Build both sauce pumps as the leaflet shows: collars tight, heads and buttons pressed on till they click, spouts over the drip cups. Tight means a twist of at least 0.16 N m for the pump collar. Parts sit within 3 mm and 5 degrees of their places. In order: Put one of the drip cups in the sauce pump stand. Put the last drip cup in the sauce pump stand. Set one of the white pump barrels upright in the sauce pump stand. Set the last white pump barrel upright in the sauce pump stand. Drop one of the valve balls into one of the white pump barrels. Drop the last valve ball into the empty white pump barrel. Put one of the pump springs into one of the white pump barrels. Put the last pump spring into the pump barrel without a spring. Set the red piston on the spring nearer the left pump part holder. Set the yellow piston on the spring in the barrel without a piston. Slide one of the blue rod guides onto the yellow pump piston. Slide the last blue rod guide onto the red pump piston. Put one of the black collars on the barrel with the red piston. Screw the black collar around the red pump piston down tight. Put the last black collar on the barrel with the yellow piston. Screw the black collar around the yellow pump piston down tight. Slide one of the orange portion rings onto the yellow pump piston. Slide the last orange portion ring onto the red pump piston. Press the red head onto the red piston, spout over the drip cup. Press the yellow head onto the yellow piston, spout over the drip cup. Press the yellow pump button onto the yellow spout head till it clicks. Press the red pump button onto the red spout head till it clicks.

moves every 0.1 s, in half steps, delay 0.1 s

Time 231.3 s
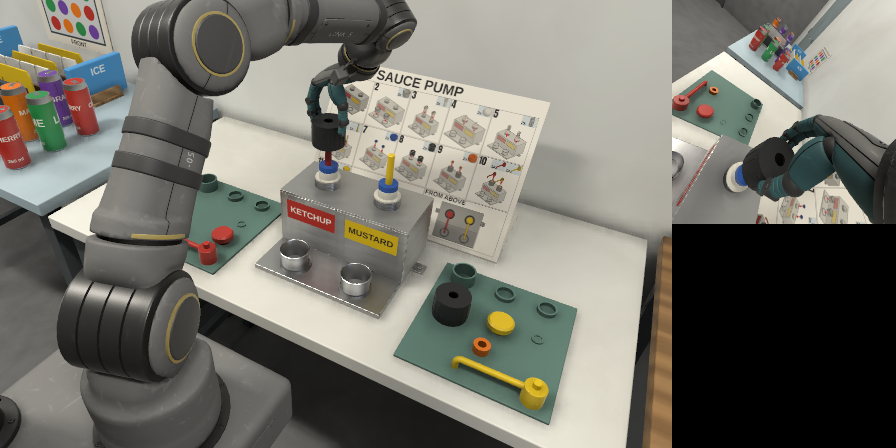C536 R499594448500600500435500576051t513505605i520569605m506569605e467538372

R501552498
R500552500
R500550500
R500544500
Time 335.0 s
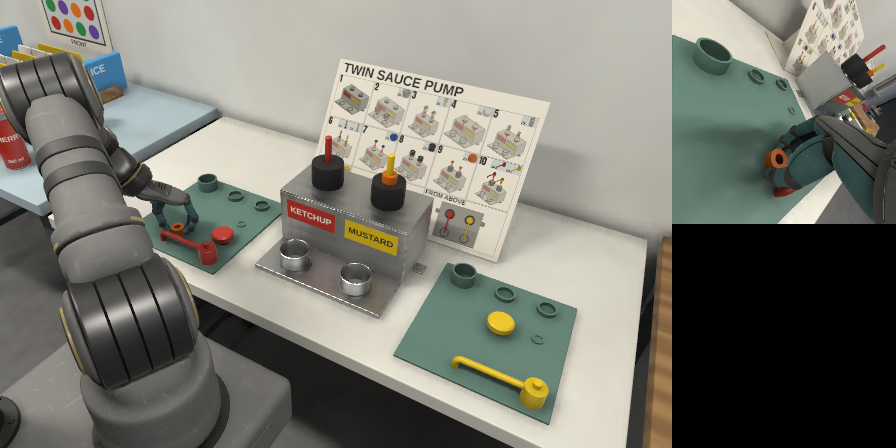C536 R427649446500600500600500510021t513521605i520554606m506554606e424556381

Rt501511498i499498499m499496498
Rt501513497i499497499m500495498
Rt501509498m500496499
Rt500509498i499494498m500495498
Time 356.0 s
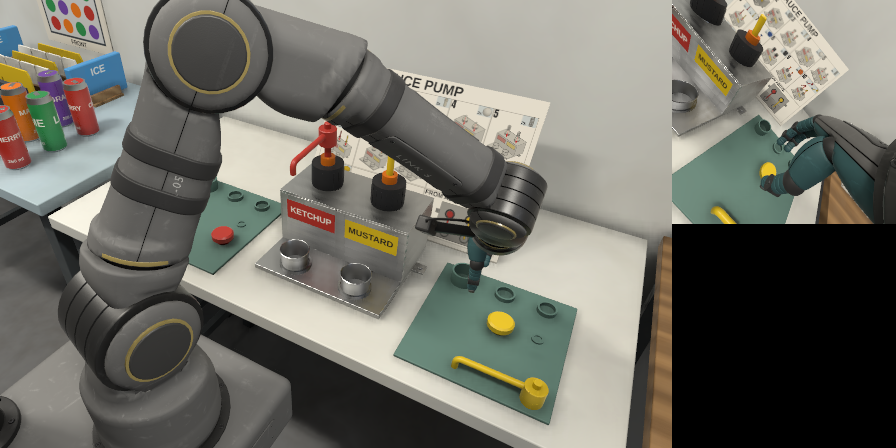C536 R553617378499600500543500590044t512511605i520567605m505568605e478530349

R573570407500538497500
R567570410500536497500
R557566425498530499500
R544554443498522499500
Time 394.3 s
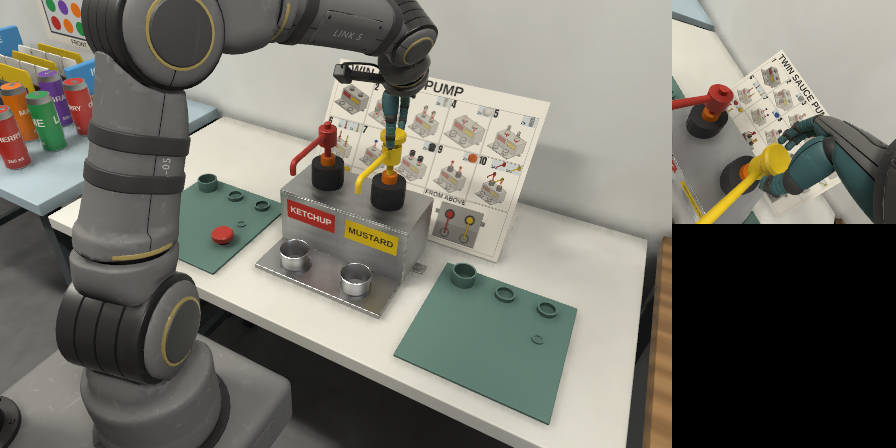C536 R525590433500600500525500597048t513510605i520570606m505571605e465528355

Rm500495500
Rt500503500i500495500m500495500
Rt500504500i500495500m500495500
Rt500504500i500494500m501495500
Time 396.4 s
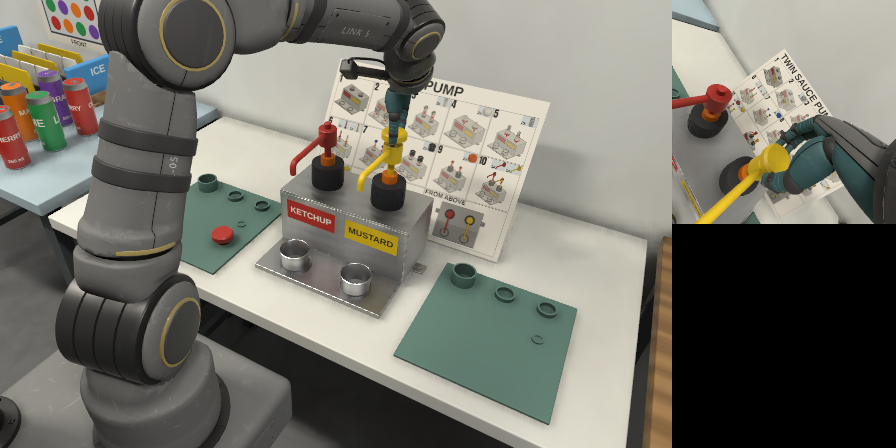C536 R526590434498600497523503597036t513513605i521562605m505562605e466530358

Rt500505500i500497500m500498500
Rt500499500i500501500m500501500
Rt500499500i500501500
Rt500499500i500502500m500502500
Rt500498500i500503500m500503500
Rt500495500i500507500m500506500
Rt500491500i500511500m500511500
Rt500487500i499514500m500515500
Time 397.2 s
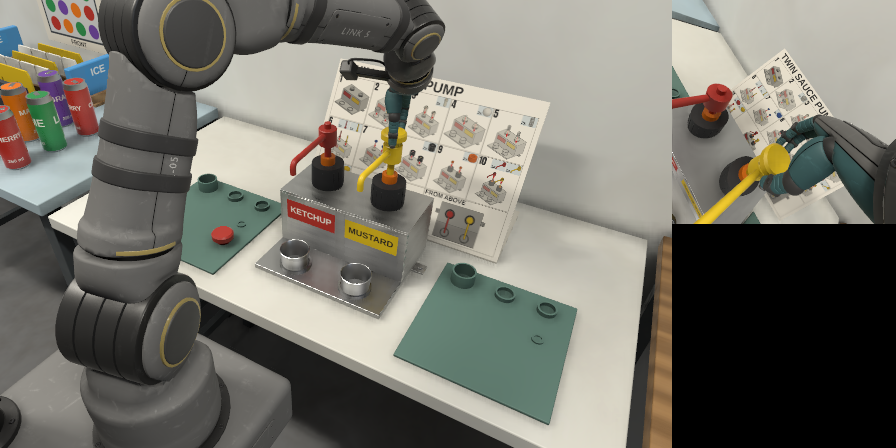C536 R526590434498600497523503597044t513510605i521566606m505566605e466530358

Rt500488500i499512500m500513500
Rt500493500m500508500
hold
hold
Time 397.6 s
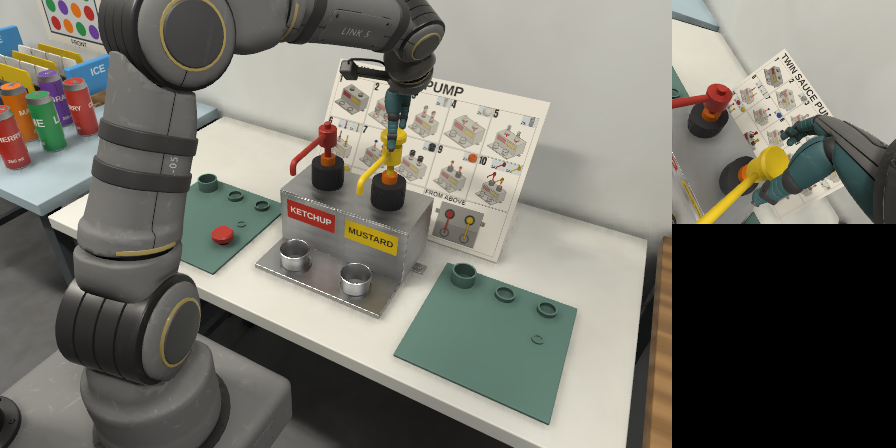C536 R526590434498600497523503597073t513496605i520582606m506581605e466530358

Rm500501500
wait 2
R500478500500502500500
R494456500500504500500
R470444503500508500500
R439454506500510500500
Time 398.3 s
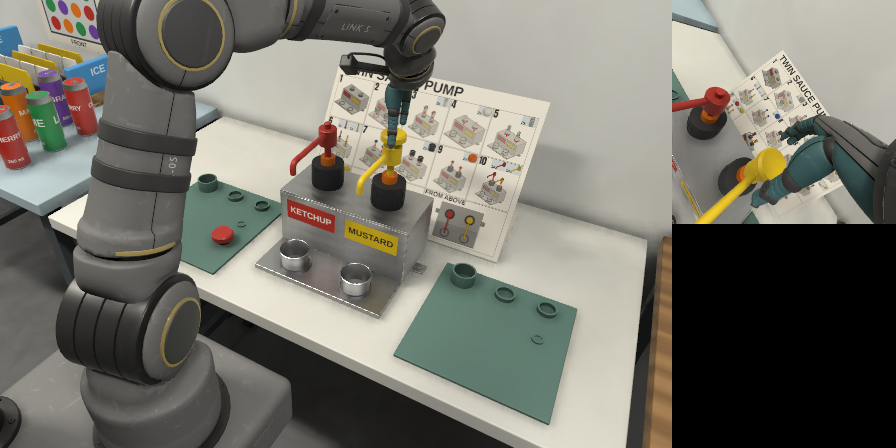C536 R526587434498600497524503597074t513496605i520582606m506583605e466530357

R404472510500514500500
R380490510500518500500
R369506511501520498500
R366520511501520498500
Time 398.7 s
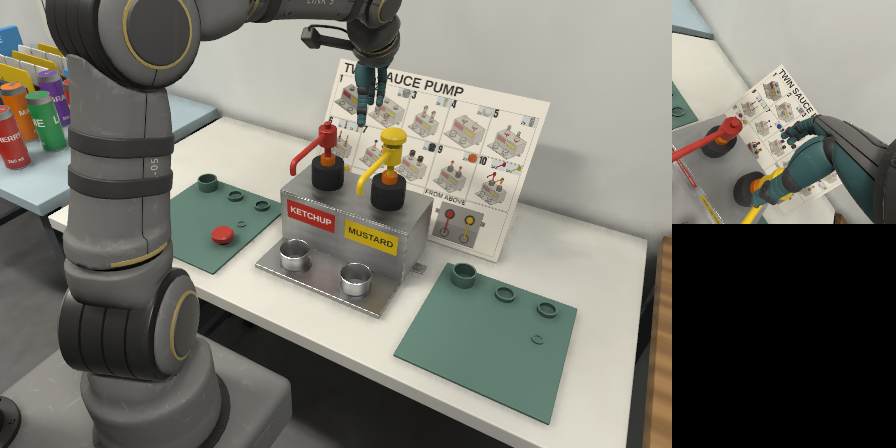C536 R512580435498600497531503595074t513496605i520582606m506583605e460526349

R369532511501518498500
R372542510500518500500
R376552512500518500500
R379562511500520500500
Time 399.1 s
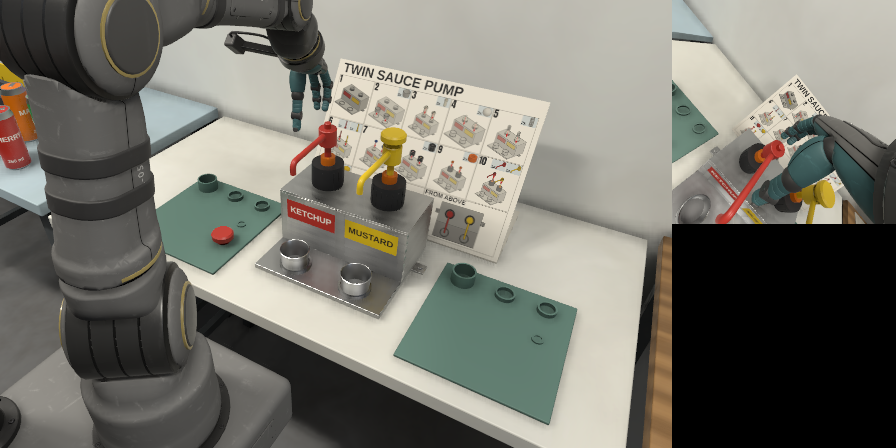C536 R489585437499600498542502591074t513496605i520582606m506583605e457524339

R386574509502520501500
R391584509502520501500
R404596507502520501500
R414604507501520498500
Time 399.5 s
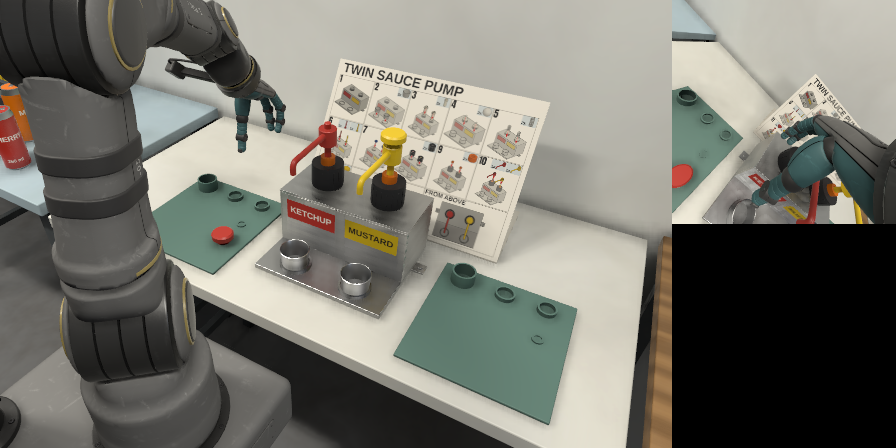C536 R468596439499600499552501585074t513496605i520582606m506583605e454524341

R427614505501520498500
R437622506501520498500e453522573
R454628505502520501500e444532576
R468628504502518501500
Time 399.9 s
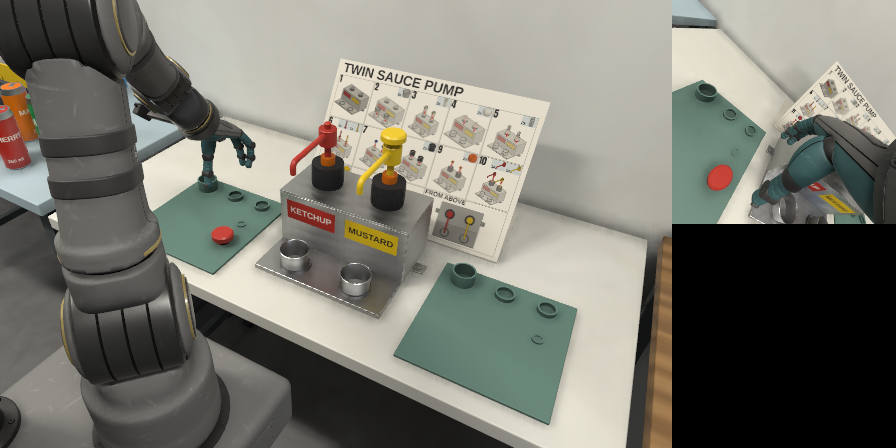C536 R454615440500600499562501579074t513496605i520582606m506583605e449527352

R483612501502516501500
R492588501503512500500
R497554500
hold
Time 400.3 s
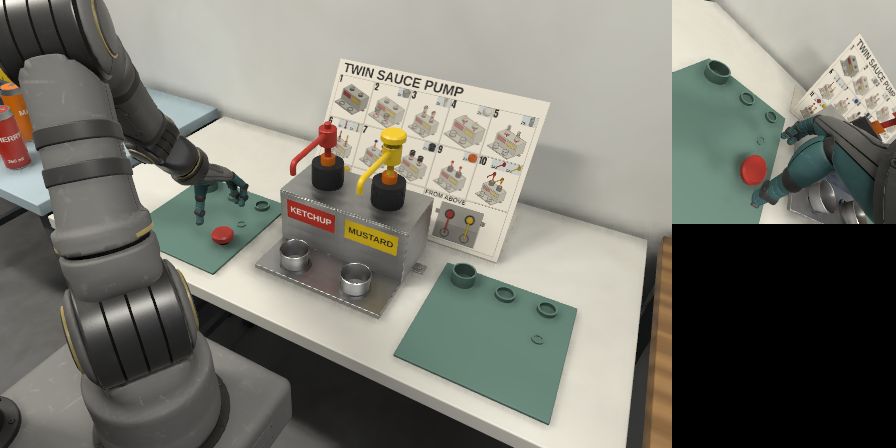C536 R450635440500600500569500572074t513496605i520582606m506583605e439533363

hold
hold
R501516498t500501500i500499500m500497500
R500532497t500507500i500493500m500495500
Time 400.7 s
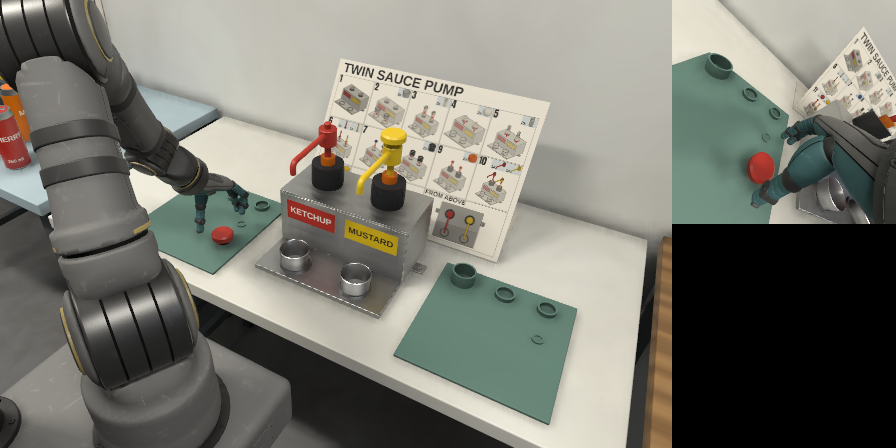C536 R450638440500600501570500571074t513496605i520582606m506583605e437535365

R500544497497500500500t500510500i500491500m500495500
R498544499i500497499m500495500
R500536500t500501499i500497499m500495500
R500528500t500501499i500498500m500496500
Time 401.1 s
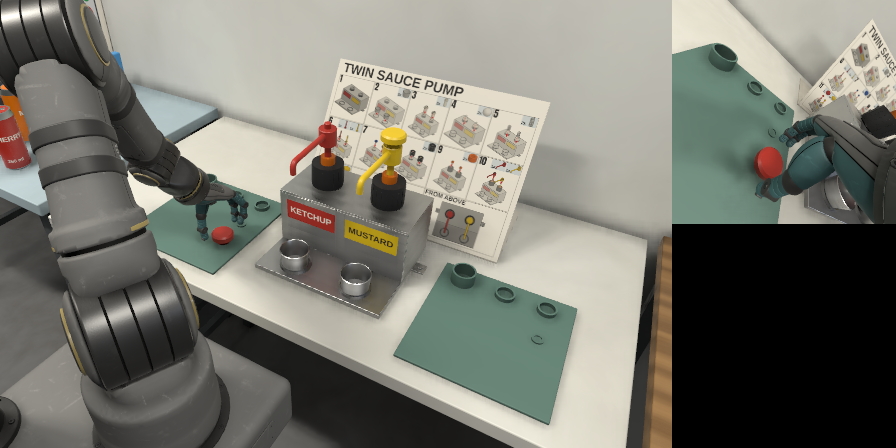C536 R449644440500600500570500571059t513505605i520575606m506577605e435537368

Rt500503500i500497500
Rt500502500i500499500
Rm500499500
hold
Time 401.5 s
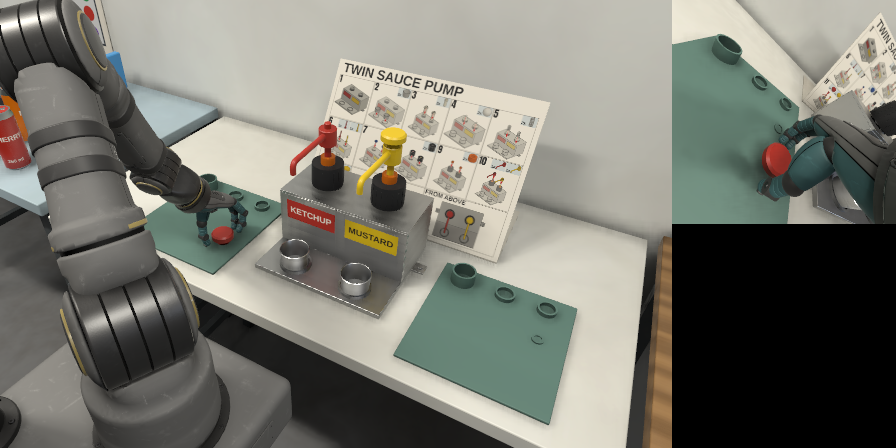C536 R449647440500600499570501571053t513507605i520573605m505573605e433539370

hold
Rt499505500i500494500m500495500
hold
Ri500495500m500495500
Rt500504500i500495500m500495500
Rt500504500i500495500m500495500
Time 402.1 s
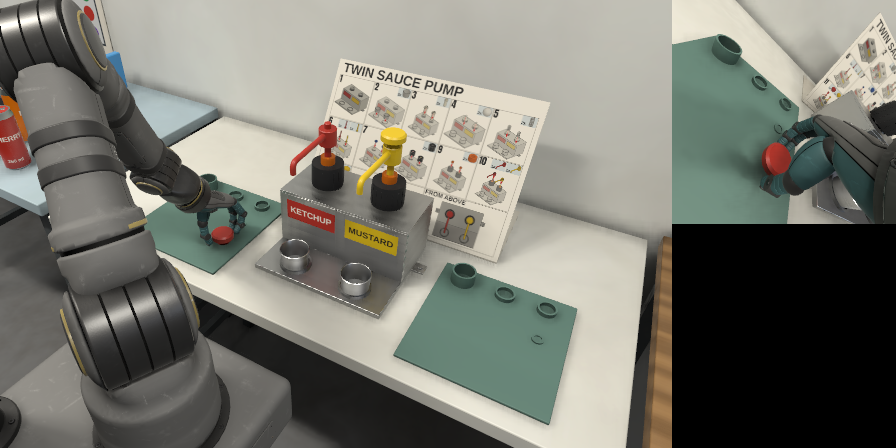C536 R449647440500600499570501571043t512511605i520567605m505568605e433539370

Rt500504500i500495500m500495500
Rt500499500i500501500m500495500
Rt501500500i501500500m500499500
Rt501506499i500498500m500499499
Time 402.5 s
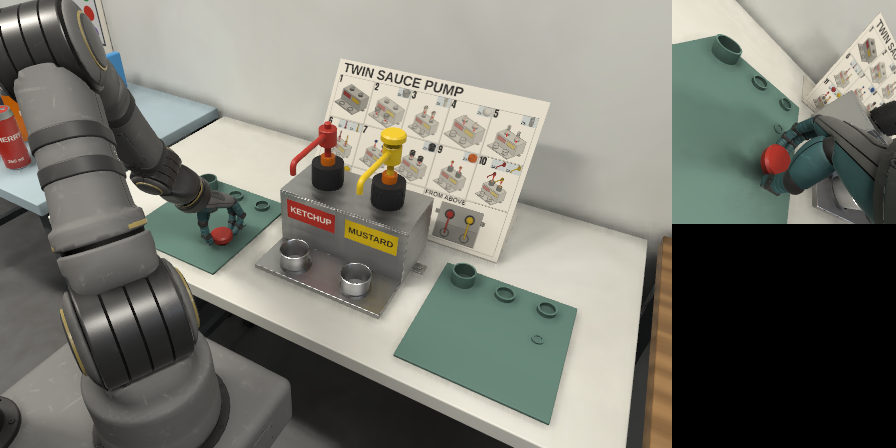C536 R449647440500600499570501571039t512512605i520564605m505563606e433539370

Rt501511499i500495500m500497499
Rt500506499i499497499m500498499
Rt500506499m500497499
Rt500507499i499496499m500496499
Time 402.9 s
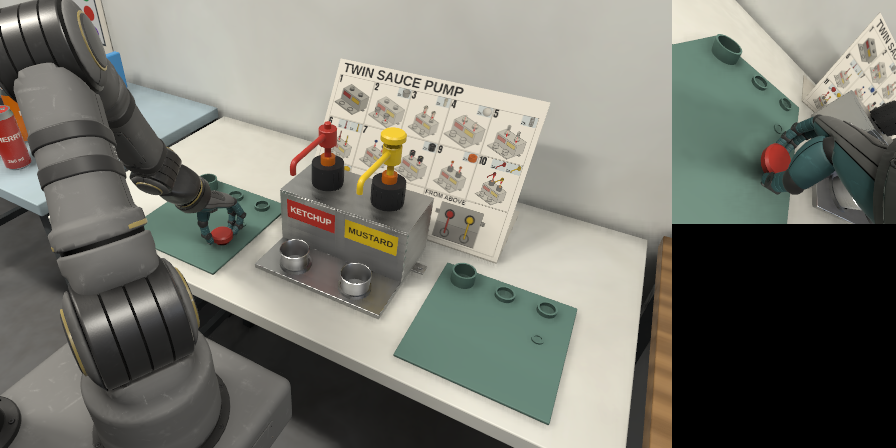C536 R449647440500600499570501571037t513514604i520563605m505563605e433539370

Rt500508499i500496500
Rt500509499i500495500m500496499
hold
R502492501t500510499m500495499
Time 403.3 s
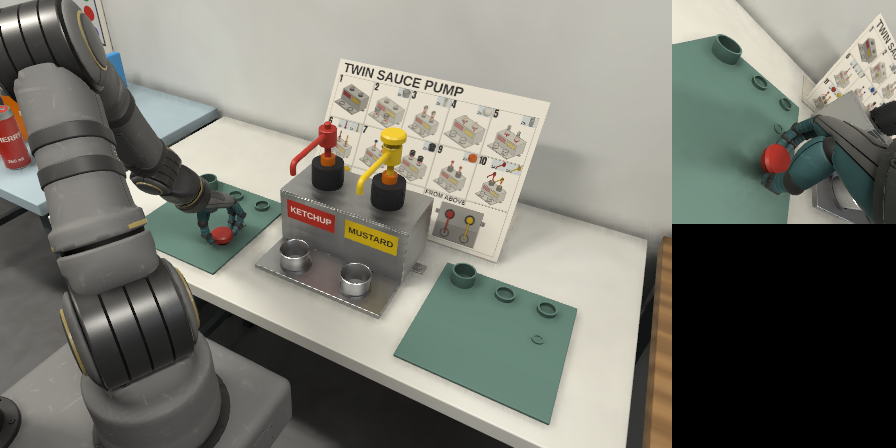C536 R449647440500600499570501571036t513514604i520563605m505563605e433539370

R502472501500498500500
R506440500500492500500i499495499
R510412501500488500500
R521392503500484500500t500511498i499494499
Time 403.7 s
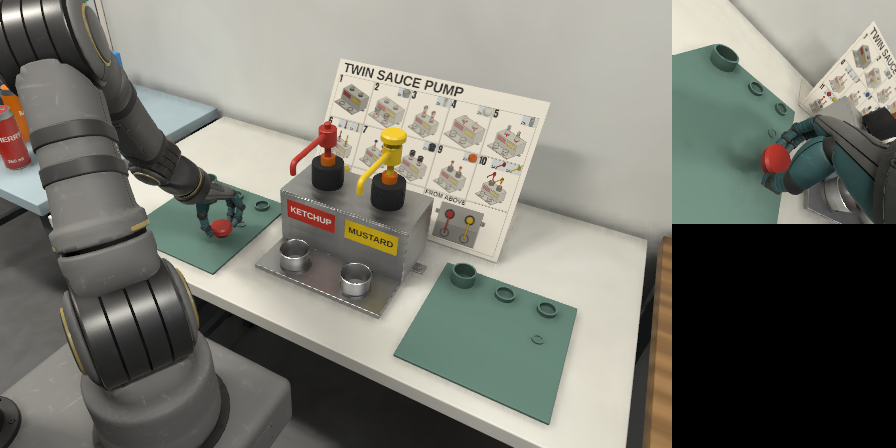C536 R450641440500600500568500573036t512514604i520563605m505563605e436537368

R531386503500482500500m500494499
R544386504500480500500t501513498
R556390506500480500500
R566394507500482500500
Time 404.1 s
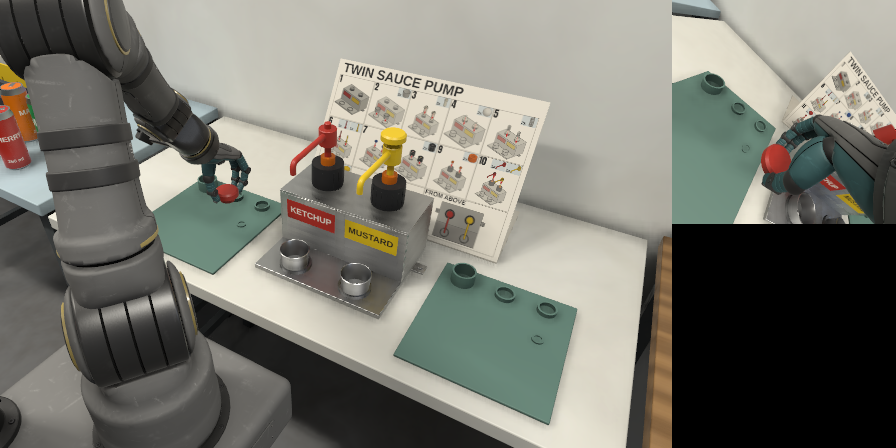C536 R455621440500600500560500580036t512514604i520563605m505563605e446529356

R574400509500482500500t501512498
R581406510500482500500
R587412512500480500500
R593418512498480499500
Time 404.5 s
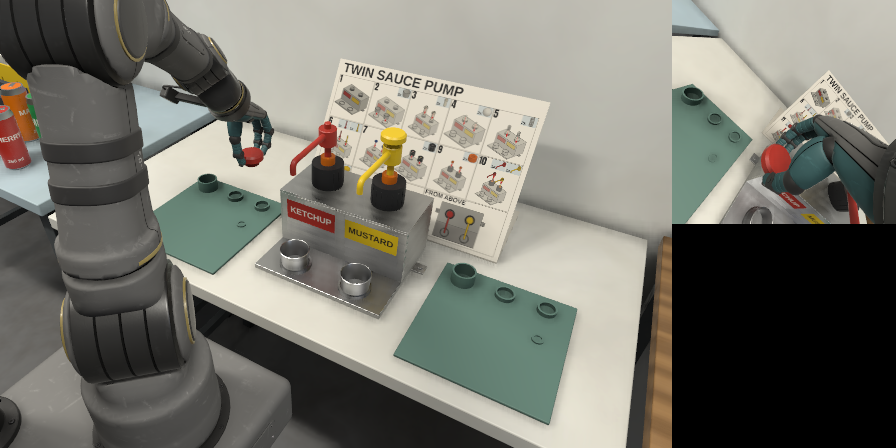C536 R468603442500600500551500586036t512514604i520563605m505563605e453525347

R599424512498480499500
R603430513500480500500
R606436512500482500500
R596444512501484498500
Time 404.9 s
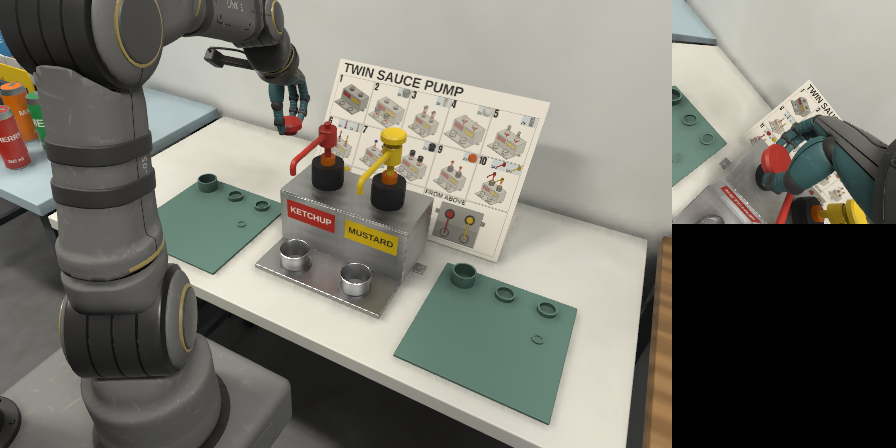C536 R485589444499600500541501591036t512514604i520563605m505563605e456525346

R581458510501486498500
R556474506
hold
R510498501
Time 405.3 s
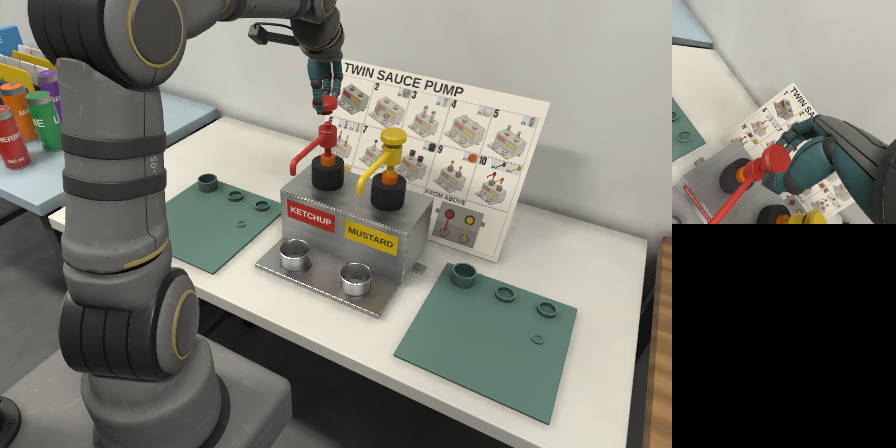C536 R498582446500600500534500594036t512514604i520563605m505563605e458526350

hold
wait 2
R500510500499500502500
R500520500
R502526501497500503500
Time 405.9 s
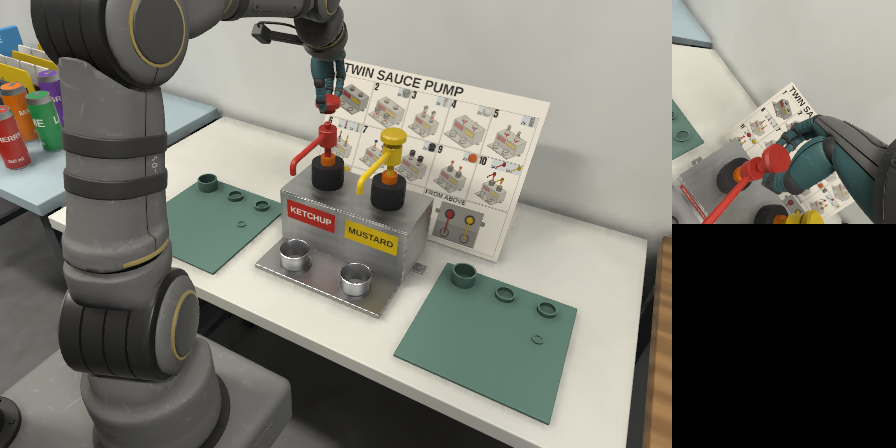C536 R499582446500600500534500594036t512514604i520563605m505563605e459526350

R502526501
R502524501
R500520500499500502500
R500518500
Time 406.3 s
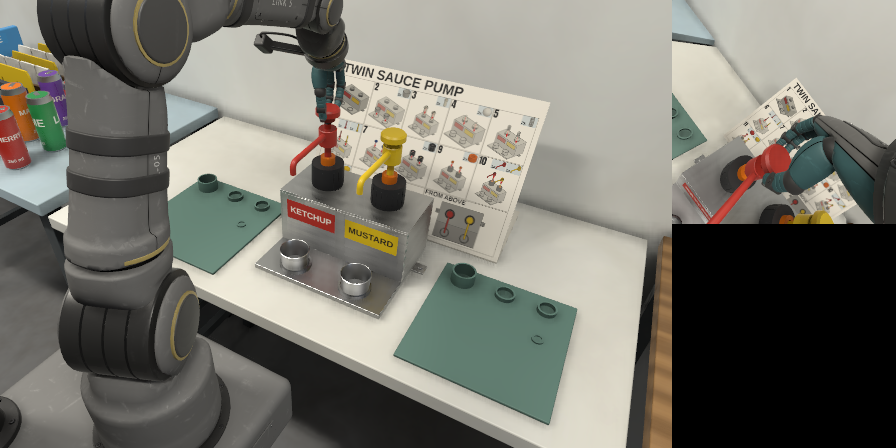C536 R499586446499600499534501594036t512514604i520563605m505563605e459527352

R500514500
R500512500
hold
hold
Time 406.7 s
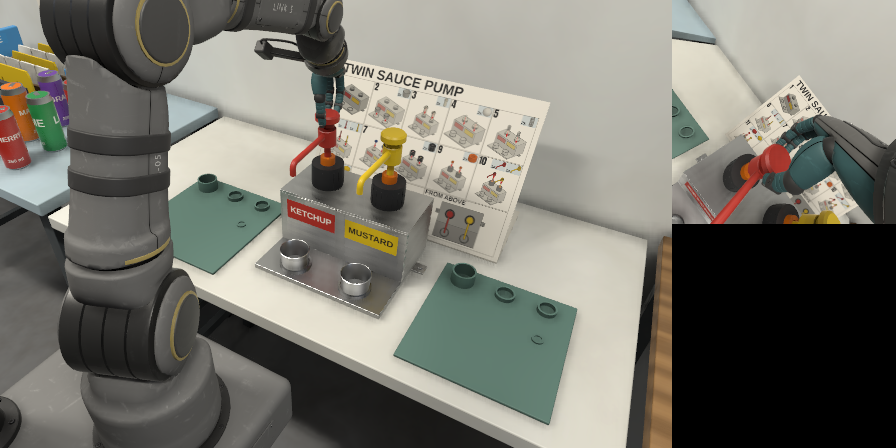C536 R499588446498600499534502594036t512514604i520563605m505563605e459527352

hold
R503502503t502515498i499493499m499492498
R503502505t502518496i499491498m499491497
R503502508t502519496i499490498
R503504508t501520496i499489498m500490497
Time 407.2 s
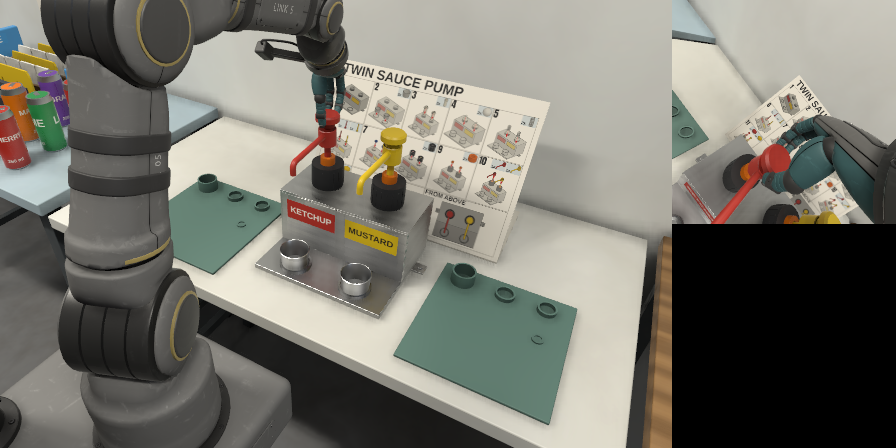C536 R499589447498600498534502594035t513515604i520563605m505562605e459527353

R503508505
R503512503
R502514501
R500514500
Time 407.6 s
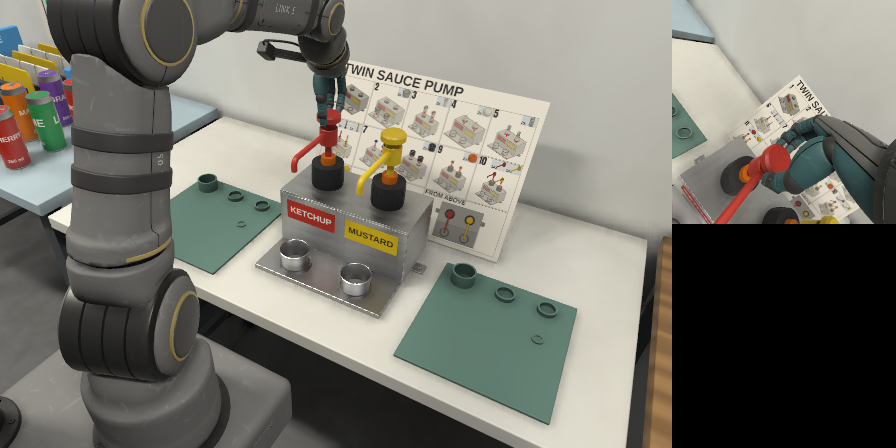C536 R499589448498600498534502594035t513515604i520562605m505562605e459528354

R500514500
R500516500
R500518500
hold
